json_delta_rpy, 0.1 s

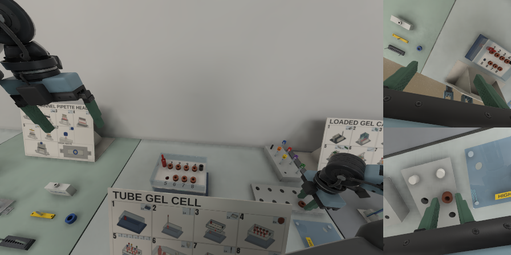R 300 -475 888, 1 0 -100, -96 28 -1, 32. L 470 239 1213, 0 0 -100, 0 -100 0, 110. Base. Camera 156 -14 1404, 79 -13 -60, -17 -99 0

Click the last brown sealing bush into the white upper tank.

{"right": {"position": {"x": 0.2, "y": 0.4, "z": -2.3}}}
